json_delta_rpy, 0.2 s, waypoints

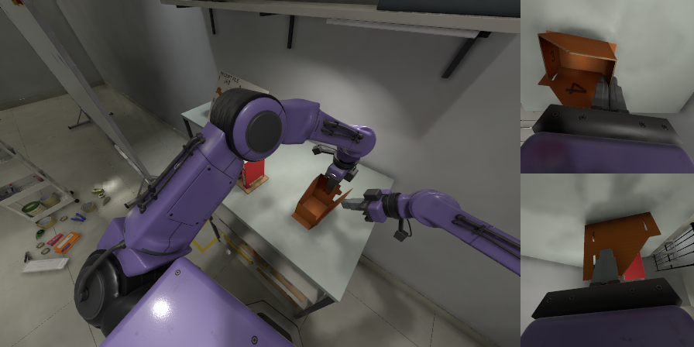R 538 -30 908, 17 69 -70, -97 24 0, 0. L 583 34 912, 7 2 -100, 97 -24 6, 6. Base. Camera 115 42 1396, 58 36 -73, 53 -85 0

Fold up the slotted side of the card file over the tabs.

{"right": {"position": {"x": 3.1, "y": 6.3, "z": 0.8}, "rotation": {"roll": 0.1, "pitch": 0.0, "yaw": -0.1}}, "left": {"position": {"x": 0.5, "y": -1.0, "z": -10.4}, "rotation": {"roll": 0.2, "pitch": -0.6, "yaw": 0.2}, "grip": 0.00}}
